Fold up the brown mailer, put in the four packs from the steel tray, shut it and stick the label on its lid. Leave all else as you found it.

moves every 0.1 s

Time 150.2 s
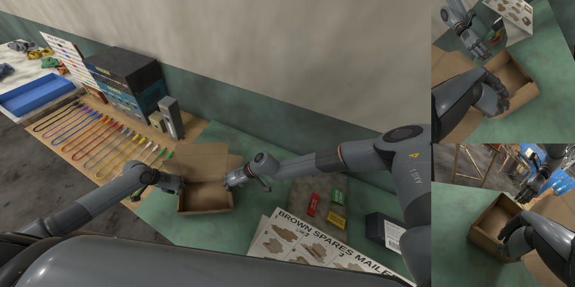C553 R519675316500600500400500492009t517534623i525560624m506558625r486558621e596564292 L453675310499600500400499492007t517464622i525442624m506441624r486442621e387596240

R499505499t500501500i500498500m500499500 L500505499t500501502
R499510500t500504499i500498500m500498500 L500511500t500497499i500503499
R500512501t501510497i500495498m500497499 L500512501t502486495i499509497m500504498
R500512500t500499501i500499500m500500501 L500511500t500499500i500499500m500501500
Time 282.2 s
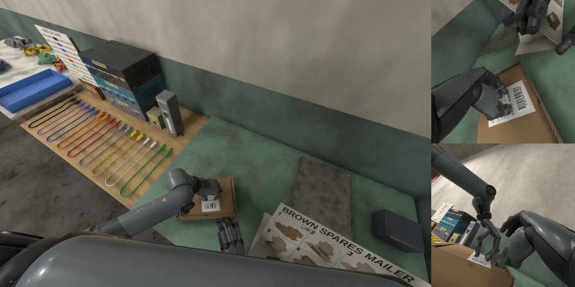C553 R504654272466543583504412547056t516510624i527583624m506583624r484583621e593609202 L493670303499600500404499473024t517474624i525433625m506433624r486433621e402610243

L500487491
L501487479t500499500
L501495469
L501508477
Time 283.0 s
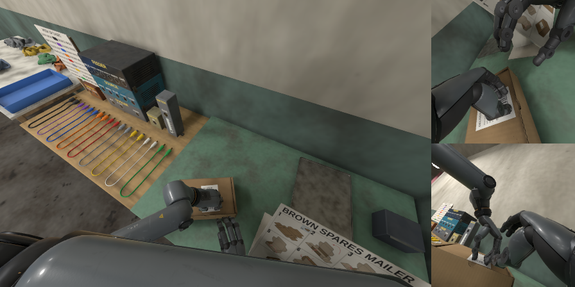C553 R504654272466543583504412547056t516510624i527583624m506583624r484583621e593609202 L494670292499600500404499473023t517473623i525434624m506434624r486433621e401609235

hold
L499503500
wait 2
L498486500i500499501m500499501
L495470502t500503501i500495501m500495501r500497500
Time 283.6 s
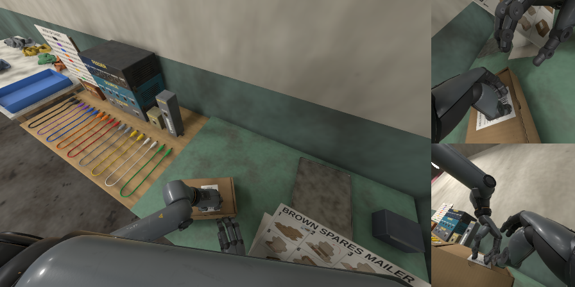C553 R504654272466543583504412547056t516510624i527583624m506583624r484583621e593609202 L494668292499600500404499473023t517473623i525433625m506433625r486433621e400609236

L483466509500498499500t500509500i501491500m500491500r499491500
L468471516500496499500t500514500i501487500m500487500r499490500e476477499
L458478520500496499500t500514500i501488500m500488500r499489500e473471498
R499500500 L454484523500496498500t500509500r499491500e472467499
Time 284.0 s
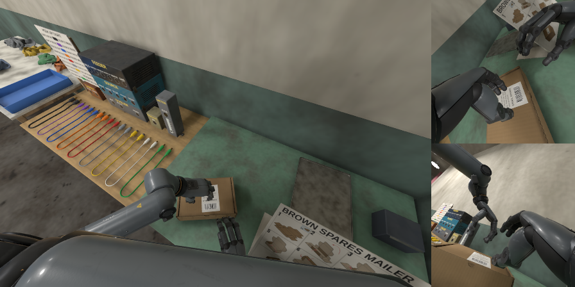C553 R504654272466543583504412547056t516510624i527583624m506583624r484583621e592609202 L482655298500600501405501469049t517486624i526421625m506421625r485423621e391600236

L452488524500496498500e473465499
L453488524501496499500
L456489522501496499500
L460490520500496499500
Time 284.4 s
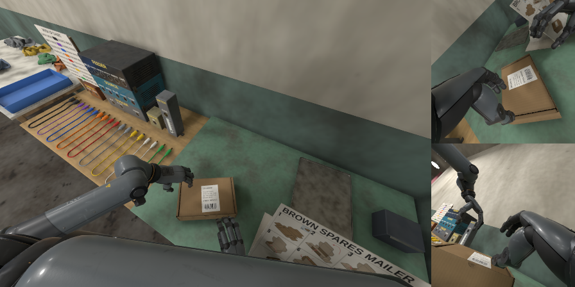C553 R504654272466543583504412547056t516510624i527583624m506583624r484583621e593609202 L461650308503600502407504463056t517490624i527417625m506417625r484417621e380584235

L468491516500497499500
L478494511500498500500
L488497506
L497499502500499500500
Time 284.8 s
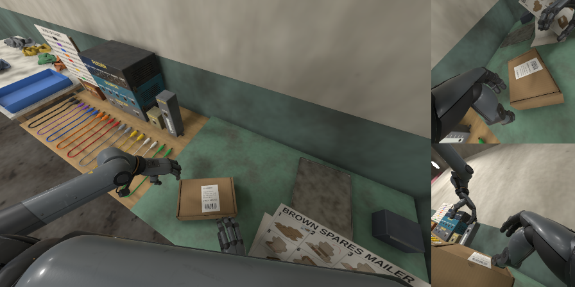C553 R504654272466543583504412547056t516510624i527583624m506583624r484583621e593609202 L451647313504600502408504460056t517490624i527417625m506417625r484417621e377576235

L500500500
hold
hold
hold
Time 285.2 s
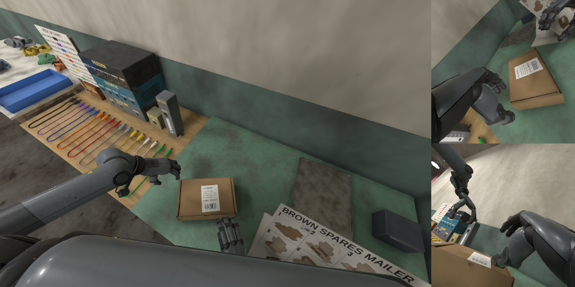C553 R504654272466543583504412547056t516510624i527583624m506583624r484583621e592609202 L451647313504600502409505459056t517490624i527417625m506417625r484417621e377576235

hold
hold
L500500500
hold
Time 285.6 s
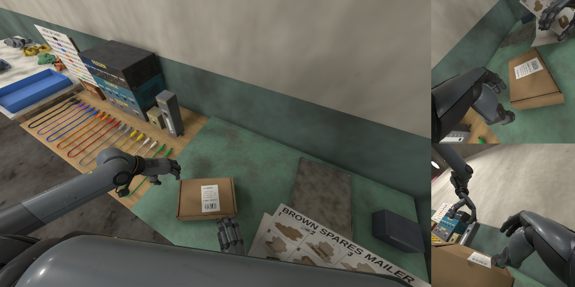C553 R504654272466543583504412547056t516510624i527583624m506583624r484583621e592609202 L451647313504600502409505459056t517490624i527417625m506417625r484417621e377576235

hold
hold
hold
hold
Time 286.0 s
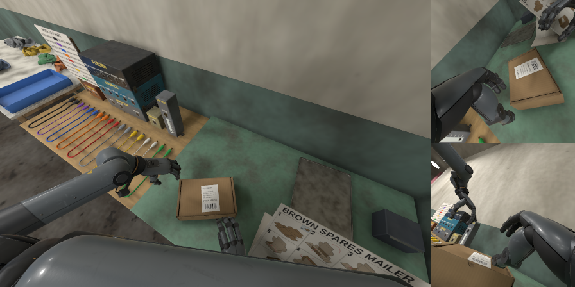C553 R504654272466543583504412547056t516510624i527583624m506583624r484583621e592609202 L451647313504600502409505459056t517490624i527417625m506417625r484417621e377576235

done
